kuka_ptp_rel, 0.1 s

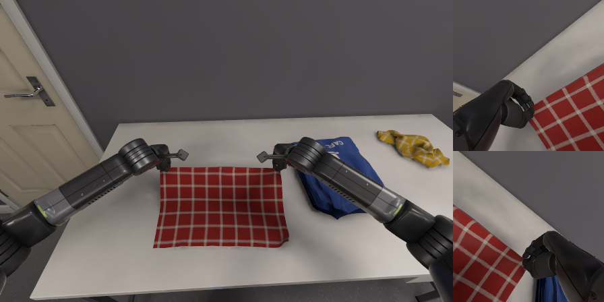R joints 42 40 -52 101 25 -70 51, 537 -205 932, 8 0 -100, 100 -3 8, 0, tips 16 43 122, 21 57 125, 4 54 124, -13 51 122, -28 53 109. L joints 50 38 -61 97 25 -69 57, 554 181 932, 8 0 -100, -100 -4 -8, 0, tips 16 -44 122, 21 -59 125, 4 -58 125, -13 -54 122, -27 -55 110. Torso joints 390. Base. Head -3 45. Camera 74 -4 1485, 71 -4 -70, -5 -100 0

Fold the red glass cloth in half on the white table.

R: PTP_REL {A1 0.92, A2 0.43, A3 0.62, A4 1.39, A5 0.47, A6 -0.94, A7 -0.39}
R: GRIP(0.5)
L: PTP_REL {A1 0.55, A2 0.64, A3 0.82, A4 1.95, A5 0.13, A6 -1.22, A7 0.17}
